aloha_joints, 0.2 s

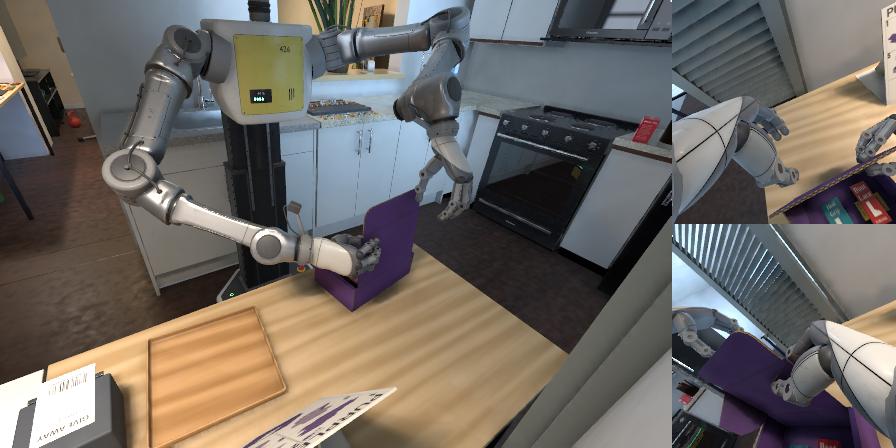R joints 40 39 -66 83 23 12 115, 687 -15 990, -9 98 -17, 100 10 0, 3, tips 15 30 134, 24 49 134, 6 50 135, -11 52 131. L joints 94 49 -102 100 68 -51 93, 724 105 1078, -15 -18 -97, -98 -11 17, 55, tips 13 -15 134, 25 -86 135, 6 -86 135, -11 -87 131. Torso joints 831. Base. Camera 1098 -417 1397, -69 49 -53, 55 83 5
[1.634, 0.859, -1.781, 1.753, 1.179, -0.889, 1.624, 0.53, 0.013, -0.015, 0.134, 0.025, -0.086, 0.135, 0.006, -0.086, 0.135, -0.011, -0.087, 0.131, 0.706, 0.677, -1.158, 1.451, 0.400, 0.214, 2.011, 0.03, 0.015, 0.030, 0.134, 0.024, 0.049, 0.134, 0.006, 0.050, 0.135, -0.011, 0.052, 0.131, 0.831, 0.000, 0.000, 0.000]

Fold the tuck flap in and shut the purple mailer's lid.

[1.705, 0.667, -1.798, 1.671, 1.226, -1.038, 1.637, 0.53, 0.012, -0.015, 0.134, 0.025, -0.086, 0.136, 0.007, -0.086, 0.135, -0.011, -0.087, 0.131, 0.704, 0.677, -1.154, 1.455, 0.398, 0.207, 2.009, 0.00, 0.014, 0.060, 0.123, 0.020, 0.034, 0.127, 0.005, 0.039, 0.128, -0.011, 0.051, 0.130, 0.829, 0.000, 0.000, 0.000]
